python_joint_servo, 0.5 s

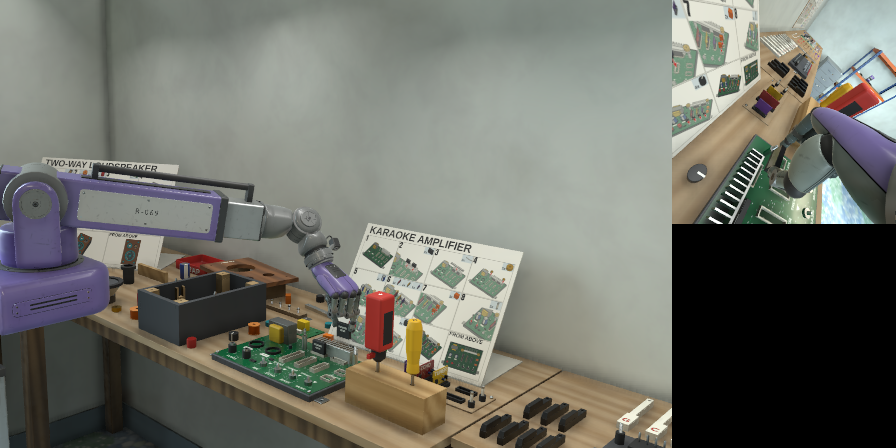R joints 27 81 62 -36 -66 73, 546 -353 106, 0 -1 -100, 1 -100 1, 12, tips 15 24 122, 16 70 123, 7 33 70, -8 29 64, -17 31 57. Torso joints 690. Base. Camera -592 -1382 646, 72 67 -21, 69 -73 3
arm.servo_j([0.466, 1.415, 0.062, -0.630, -1.159, 1.282])
arm.gripper.move(0.012)
arm.move_thumb(0.015, 0.024, 0.122)
arm.move_index(0.016, 0.070, 0.123)
arm.move_middle(0.007, 0.033, 0.070)
arm.move_ring(-0.008, 0.029, 0.064)
arm.move_little(-0.017, 0.031, 0.057)
torso.move(0.690)
base.move(0.000, 0.000, 0.000)

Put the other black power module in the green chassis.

arm.servo_j([0.446, 1.369, 0.057, -0.638, -1.138, 1.325])
arm.gripper.move(0.000)
arm.move_thumb(0.017, 0.042, 0.116)
arm.move_index(0.018, 0.050, 0.118)
arm.move_middle(0.007, 0.032, 0.071)
arm.move_little(-0.017, 0.031, 0.058)
